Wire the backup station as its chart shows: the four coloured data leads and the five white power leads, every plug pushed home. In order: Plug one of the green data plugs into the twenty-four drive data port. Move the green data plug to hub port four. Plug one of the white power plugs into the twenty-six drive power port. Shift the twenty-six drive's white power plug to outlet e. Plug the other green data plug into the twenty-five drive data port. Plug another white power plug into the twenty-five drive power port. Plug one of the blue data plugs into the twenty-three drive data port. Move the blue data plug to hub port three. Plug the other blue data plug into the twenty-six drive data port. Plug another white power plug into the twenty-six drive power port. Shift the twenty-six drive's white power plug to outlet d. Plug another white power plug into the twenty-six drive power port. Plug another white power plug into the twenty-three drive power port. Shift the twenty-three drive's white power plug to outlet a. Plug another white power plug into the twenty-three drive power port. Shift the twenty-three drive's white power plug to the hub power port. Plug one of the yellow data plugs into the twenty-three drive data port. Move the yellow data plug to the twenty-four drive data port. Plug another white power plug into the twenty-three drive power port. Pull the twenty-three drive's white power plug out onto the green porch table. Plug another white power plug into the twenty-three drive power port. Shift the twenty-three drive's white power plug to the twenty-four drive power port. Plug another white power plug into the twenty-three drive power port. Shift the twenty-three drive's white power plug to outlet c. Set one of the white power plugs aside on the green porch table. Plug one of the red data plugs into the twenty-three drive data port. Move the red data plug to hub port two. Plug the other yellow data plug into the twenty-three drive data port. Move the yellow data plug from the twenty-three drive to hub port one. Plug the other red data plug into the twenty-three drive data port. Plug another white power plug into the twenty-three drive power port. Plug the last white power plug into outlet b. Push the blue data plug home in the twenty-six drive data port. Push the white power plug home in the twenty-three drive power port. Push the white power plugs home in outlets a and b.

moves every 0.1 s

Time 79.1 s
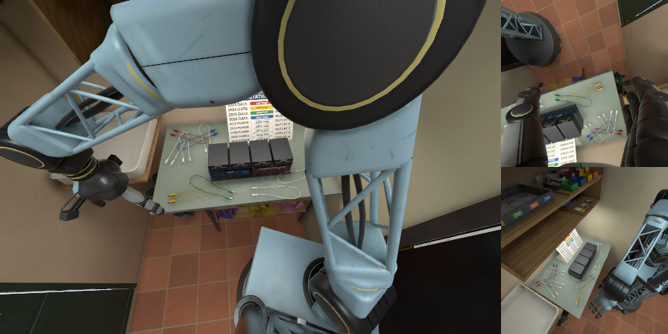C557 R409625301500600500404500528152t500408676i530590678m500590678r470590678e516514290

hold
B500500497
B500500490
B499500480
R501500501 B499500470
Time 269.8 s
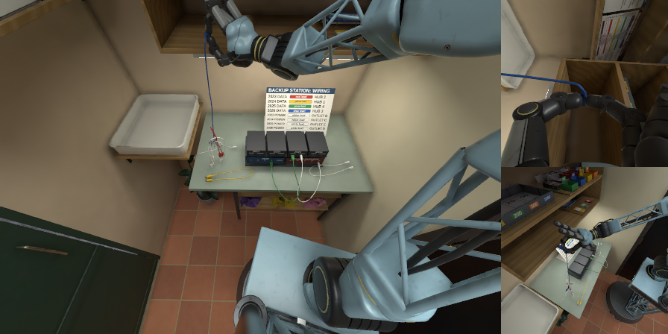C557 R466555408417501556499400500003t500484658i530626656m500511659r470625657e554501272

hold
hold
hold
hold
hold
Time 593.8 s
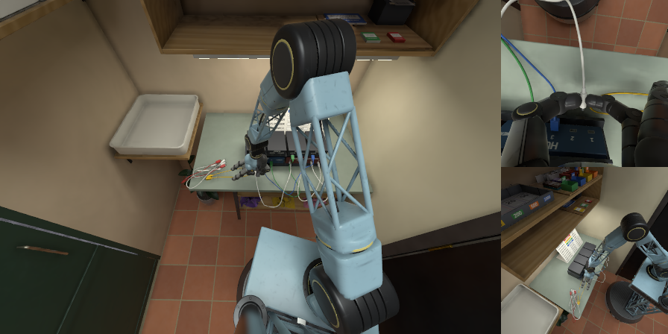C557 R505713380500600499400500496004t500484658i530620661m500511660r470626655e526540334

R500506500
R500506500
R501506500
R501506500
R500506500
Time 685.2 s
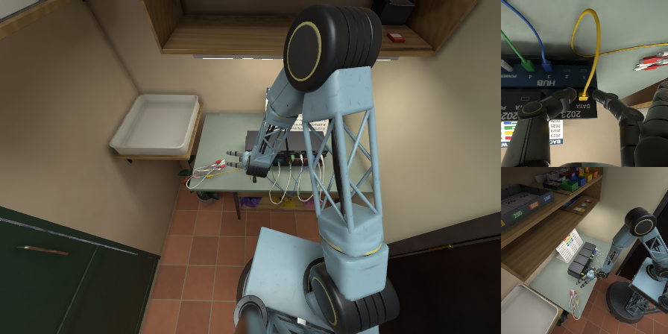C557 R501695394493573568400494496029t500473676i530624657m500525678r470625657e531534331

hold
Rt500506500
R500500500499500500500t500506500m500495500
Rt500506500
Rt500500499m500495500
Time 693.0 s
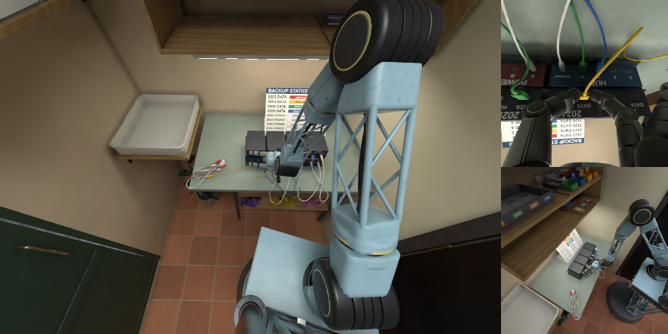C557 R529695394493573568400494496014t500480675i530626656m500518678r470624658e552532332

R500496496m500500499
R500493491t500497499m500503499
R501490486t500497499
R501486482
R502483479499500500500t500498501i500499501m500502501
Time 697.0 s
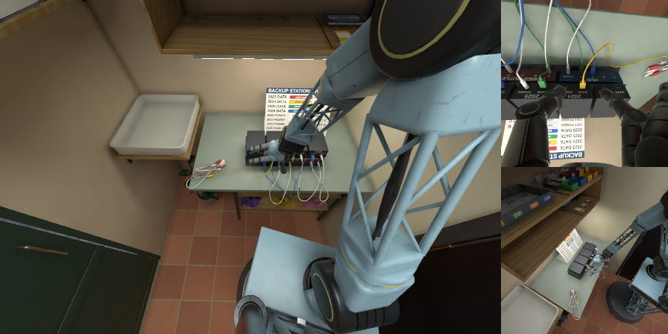C557 R530676383493590542400493498074t500450681i530625657m500547683r470622659e547512301

R478499504500501502500t500486494m500527495
R464497506497505507500t500496496m500509496
R455496507493509512500t500505498m500496498
R446496507489512517500t500509499m500491499
R440497507487513519500t500510498m500489500
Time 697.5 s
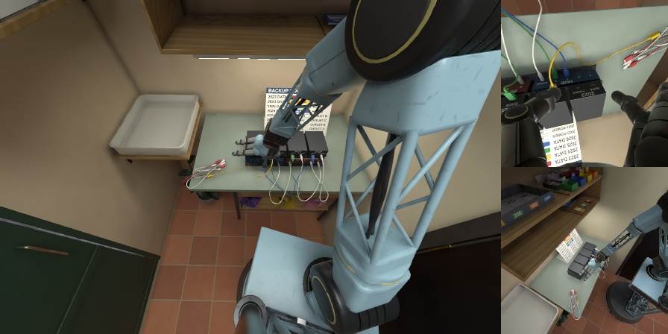C557 R511675386483592536403478511093t500445676i530625657m500561678r470621660e542513304

R439502511485513516500t500506500m500488500
R441508517484512512500m500488499
R445517522485510507500t500504497m500488494e468527533
R452523526487509502500t500507492m500488489e469531535
R458526528489509498500t500510487m500489485e464535534
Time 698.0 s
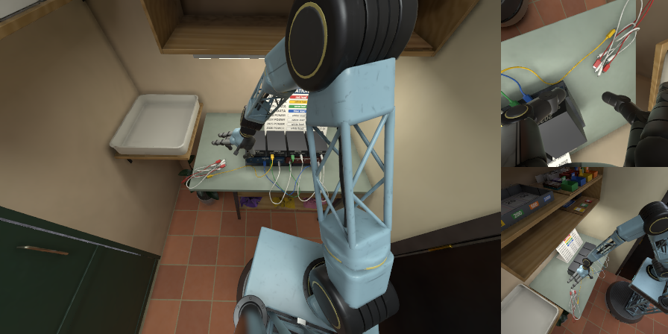C557 R480682395474595515413470540062t500455671i530625657m500540670r470621660e528524317

R459528529491509494500t500511485m500490488e461538532
R459530528492509492500t500511488m500490492e456542528
R463531528492509489500m500490497e451546524
R467532524493509488500t500504497m500494499e448549519
R474534518495508488500t500503500m500495500
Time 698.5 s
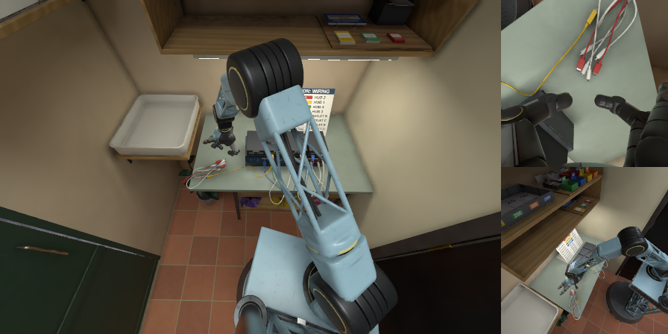C557 R461698409492600502418492557035t500469656i530625657m500527660r470621660e505547331

R483534511497507490500t500503501m500495500
R493530505499504494500t500505502
R498523501500502498500t500502501m500499500
R501512500t500506498i500496503m500492496r500501499
Rt500501500i500499500m500499500r500503497
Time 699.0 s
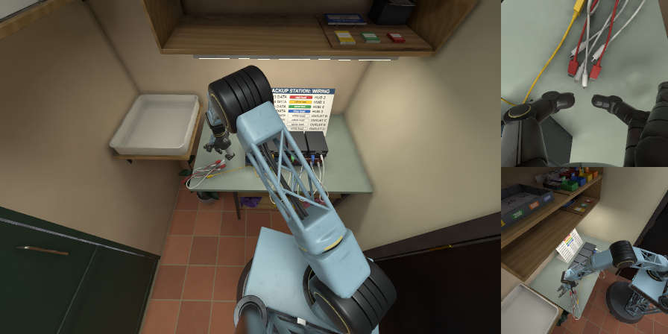C557 R458709411500600500421500561024t500473657i530623658m500520659r470621660e494561335

Rt500504500
R500500499t500504499i500499501m500494498r500502498
Rt500501501i500501500m500502501r500504497
Rt500501501i500501500r500505496
R501500500t500501501m500504502
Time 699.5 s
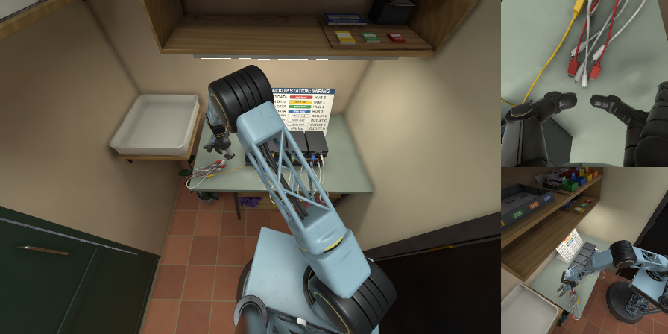C557 R458709411500600500421500561022t500475658i530624657m500521660r470624658e494561335

R501502501m500501501r500502498
R501505501
R500506501r500502498
R500506501
R501505501
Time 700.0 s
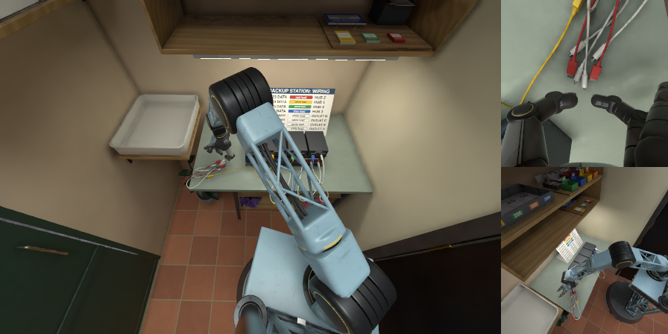C557 R458712411500600500421500561021t500477658i530624657m500521660r470622659e494563336

R501505501
R501505502500499500500
R501506502
R501506502
R501506501
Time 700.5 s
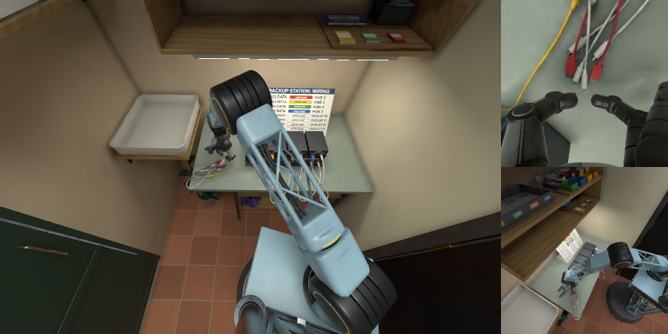C557 R459715412500600500420500560021t500477658i530624657m500521660r470623659e494565338

R501505501
R501505501
R501505501
R501506501
R501506501
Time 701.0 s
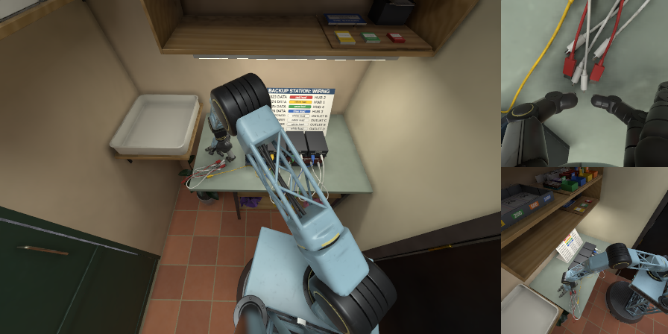C557 R459718413500600500420500560021t500477658i530624657m500521660r470623659e493567339

R501505501
R500505500
R500505500
R500505500
R501504500
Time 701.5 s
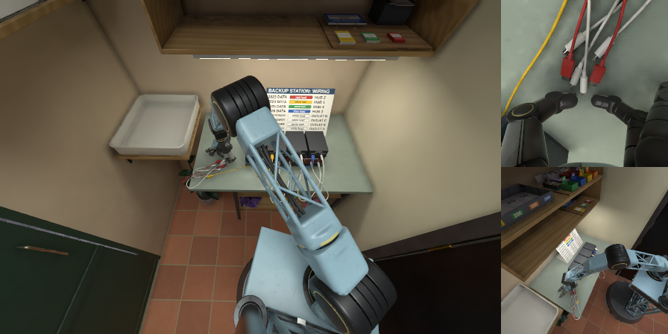C557 R459721413500600500420500560021t500477658i530624657m500521660r470623659e493569340

R501504500
R500504500
R500504500
R500504499
R501505499
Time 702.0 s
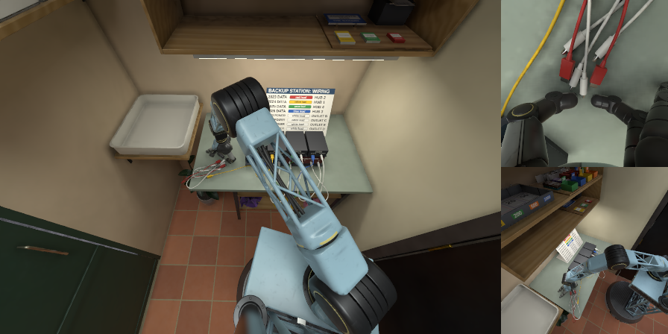C557 R459722413500600500420500560021t500477658i530624657m500521660r470623659e493570341

R500500500
hold
R500500500
hold
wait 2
R500499498
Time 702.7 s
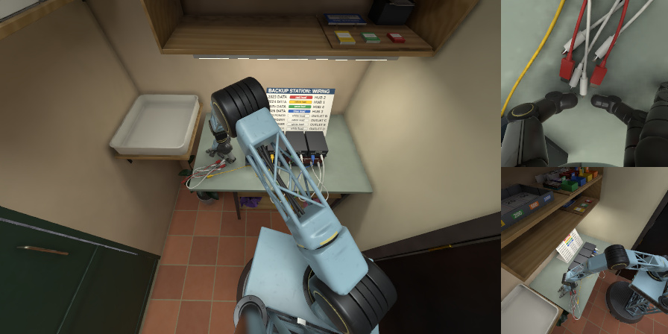C557 R459722413500600500420500560021t500477658i530624657m500521660r470623659e493570341

R499499497
R498499495
R496499494
R495499493
R495499493
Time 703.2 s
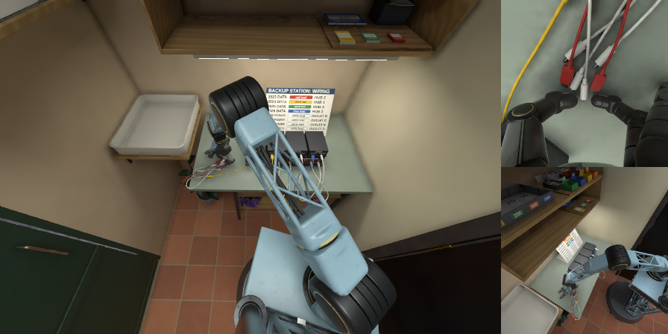C557 R457722410500600500420500560021t500477658i530624657m500521660r470623659e492569339

R495500493
R495500493
R495500493
R496500494
R497500495
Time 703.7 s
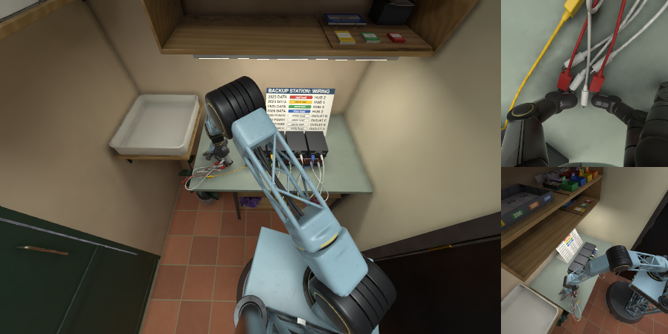C557 R455722407500600500420500560021t500477658i530624657m500521660r470623659e490568338

R498500496
R500500499
R502500502
hold
hold
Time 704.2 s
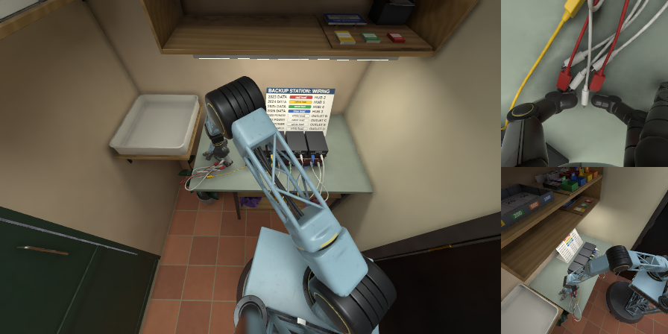C557 R455722407500600500420500560021t500477658i530624657m500521660r470623659e490568337

R500499500
hold
hold
hold
R498500499
R496500498
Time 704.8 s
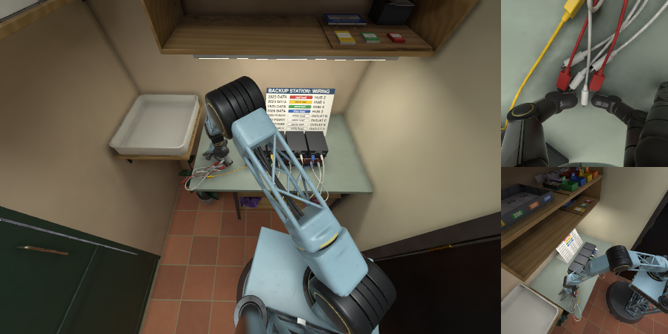C557 R455722407500600500420500560021t500477658i530624657m500521660r470623659e490568337

R496500497
hold
hold
hold
hold
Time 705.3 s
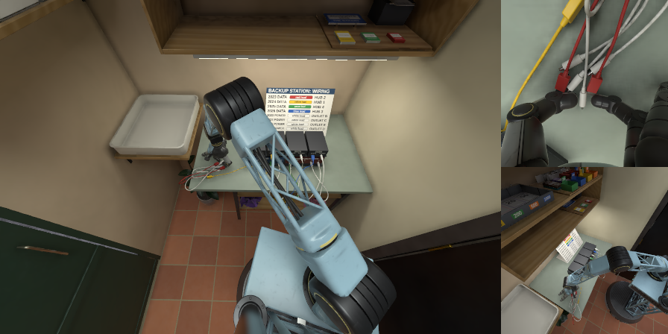C557 R454722406500600500420500560021t500477658i530624657m500521660r470623659e490568337

Rt500501500m500499500r500502498
Rt500504500m500495500
Rt500505500
Rm500495500
Rt500499500m500498499
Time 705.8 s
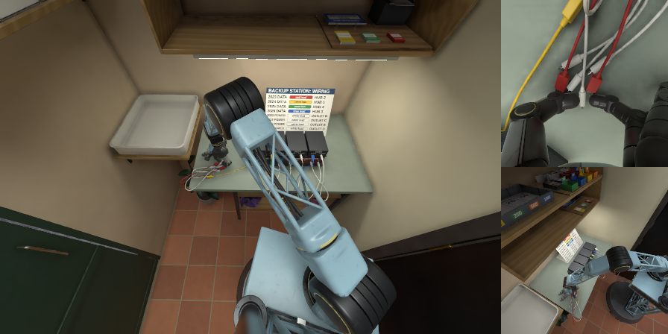C557 R454722406500600500420500560013t500481658i530624657m500517660r470622660e490568337

Rt500504497i500498502m500491495r500501499
Rt500512493i500495504m500480488r500498502
Rt500518489i500492507m500472481r500494505
Rt500517490i500492506m500476484r500492506
Rt500518490i500492506m500474483r500491507
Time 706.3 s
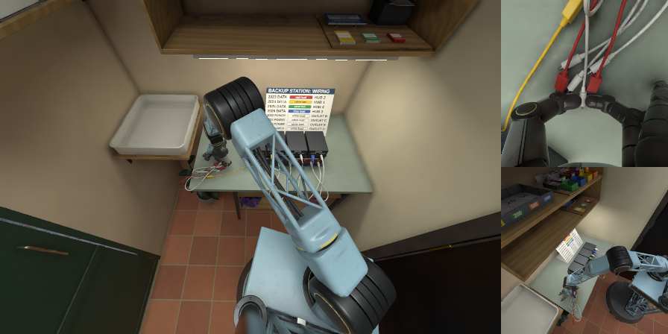C557 R453722407500600500420500560005t500483657i530618663m500511658r470618663e490568337

R501501500i500492506r500491506
Rt500519489i500492506m500473481r500492506
Ri500492505m500472480
Ri500492505r500492505
Ri500492505m500471479r500494504
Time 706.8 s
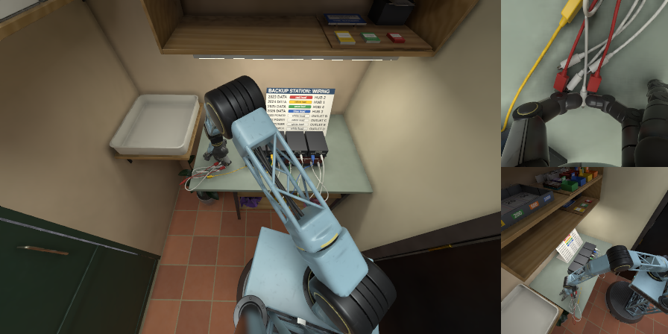C557 R453721407498600501420498560004t500484658i530612667m500511660r470613667e490568337

Ri500492505
Ri500492505r500493505
hold
hold
R501498500499500499500i500492505r500496503
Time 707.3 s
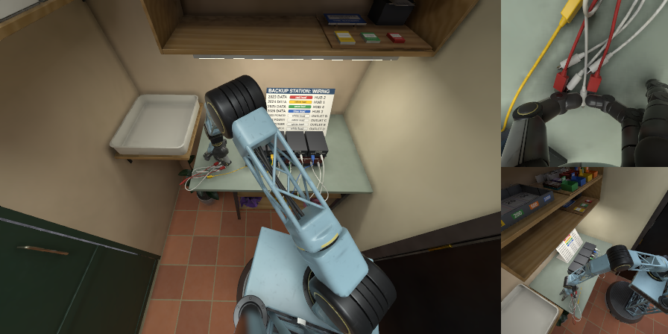C557 R453721407498600502420497560004t500484658i530610668m500511660r470611668e490567337

R502496499498500498500
R502492499498500497500i500492505m500471478
R500487500i500493504
R499480500
R500477500
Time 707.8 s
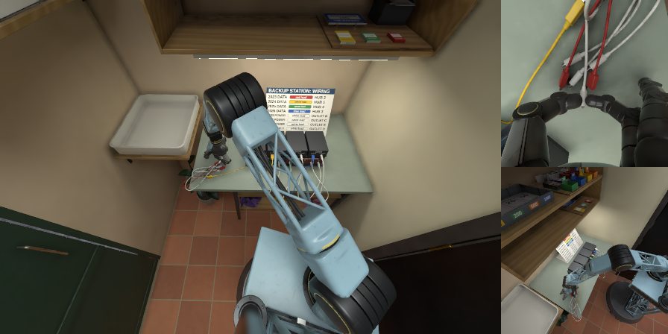C557 R454716407500600500420500560004t500484658i530601674m500511660r470607671e491564335

R500485500i500497501
hold
hold
R500499500i500497501
hold
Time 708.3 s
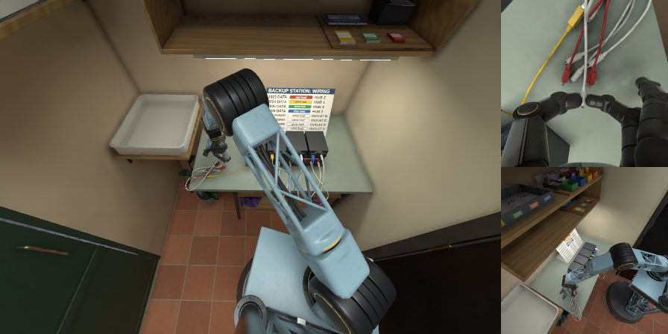C557 R453712407500600500420500560004t500484658i530597675m500511660r470607671e491562334

hold
hold
Ri500506497m500471477r500507495
Ri500517490
Ri500518490
Ri500518489r500507495
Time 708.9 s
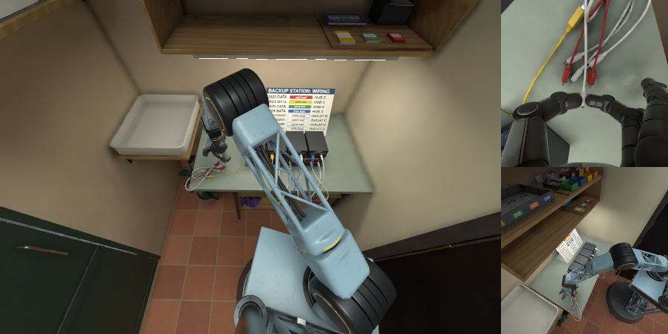C557 R453712407500600500420500560004t500484658i530608669m500511660r470611669e491562334

Ri500515489r500507495
Ri500513489r500507495
Rr500507495
Rr500507494
hold
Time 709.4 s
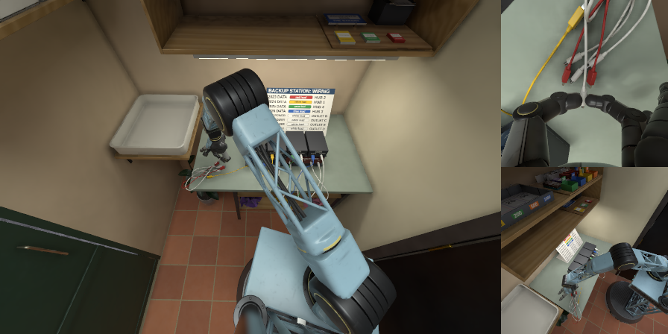C557 R453712407500600500420500560004t500484658i530626655m500511660r470620661e491562334

hold
R499492500
R498483499500499500500
R497473498501498501500
R496468497501496501500
R495461498503492503500
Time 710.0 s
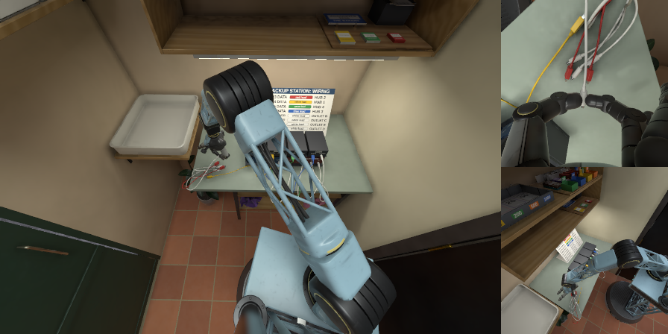C557 R452703406499600501418499558004t500484658i530626655m500511660r470621661e493556331

R494458497504489504500
R494456497506486506500
R494457498506485506500e521468484
R494457498507485506500
R493457497507485505500
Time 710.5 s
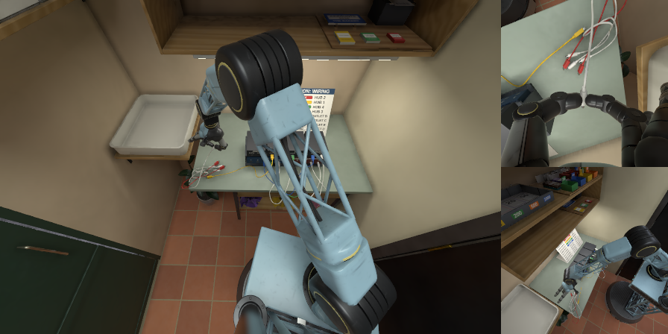C557 R449681405489599510408486536004t500484658i530626655m500511660r470621661e503540323

R494457496507485504500
R495457497508485503500
R494457496508486502500
R494456495508486500500
R495456495508487498500
